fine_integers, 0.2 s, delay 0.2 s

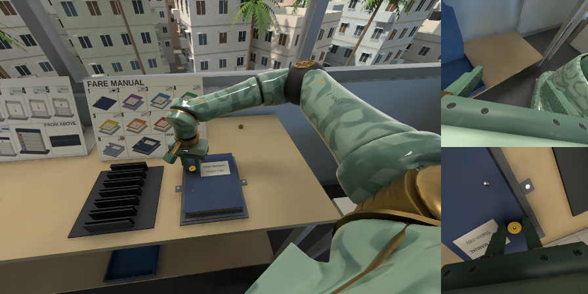R 514 -197 856, 0 1 -100, 74 67 1, 31. L 361 246 615, 21 -85 -48, -97 -25 2, 110. Base. Head -37 43. Camera 163 -50 1303, 58 -44 -69, -61 -80 0
51388,-19706,85597,-12695,-28736,-151,3086,36099,24590,61511,17945,-13821,10471,11000,0,0,0,-6514,7577

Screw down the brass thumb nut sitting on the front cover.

51387,-19745,85585,-17463,-26121,-112,1986,36090,24587,61517,17944,-13825,10474,11000,-2,-11,1,-6507,7580
